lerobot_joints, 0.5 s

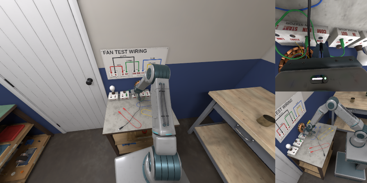R joints 16 48 14 99 19 -4 -36, 724 -41 86, 61 6 -79, -11 99 -1, 11. Torso joints 553. Base. Head -16 42. Camera 4 128 771, 72 -20 -67, -27 -96 0
{"j1.pos": 16.2, "j2.pos": 48.3, "j3.pos": 14.2, "j4.pos": 99.0, "j5.pos": 19.3, "j6.pos": -3.6, "j7.pos": -36.2, "grip.pos": 10, "t1.pos": 553.2, "forward.pos": 0.0, "left.pos": 0.0, "turn_left.pos": 0.0, "pan.pos": -15.6, "tilt.pos": 42.0}

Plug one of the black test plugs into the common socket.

{"j1.pos": 16.6, "j2.pos": 49.3, "j3.pos": 14.6, "j4.pos": 98.8, "j5.pos": 19.0, "j6.pos": -4.2, "j7.pos": -36.3, "grip.pos": 0, "t1.pos": 553.1, "forward.pos": 0.1, "left.pos": 0.0, "turn_left.pos": 0.0, "pan.pos": -15.7, "tilt.pos": 41.8}
